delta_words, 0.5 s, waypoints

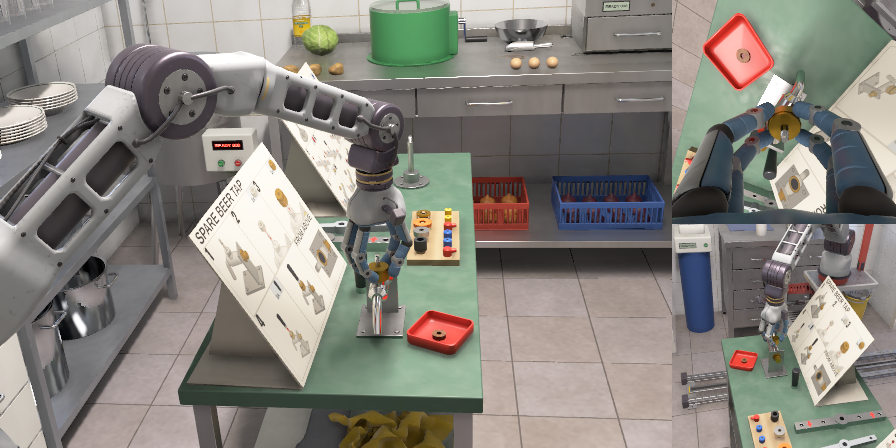R 30 632 1215, 0 100 0, -91 -1 -42, 19, tips 18 -17 147, 18 18 147, -18 21 147, -18 -20 147. Camera 754, -3 41 91, 100 7 0

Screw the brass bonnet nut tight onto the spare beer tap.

R down 1 cw 33 close 19t500514495i500482493m500481493r500516494
